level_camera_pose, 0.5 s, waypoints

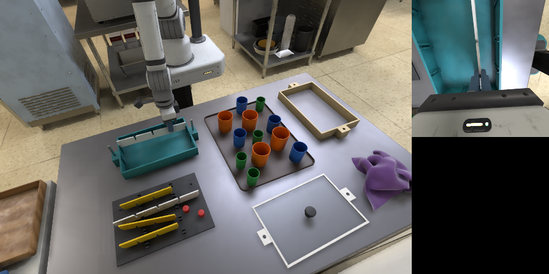R -183 593 558, -4 100 -2, -35 1 94, 3. Base. Camera 649, -5 76 65, 100 7 0
R454648390496600498465501594003 B500500500

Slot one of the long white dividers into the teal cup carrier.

R454653389500600499465501594000
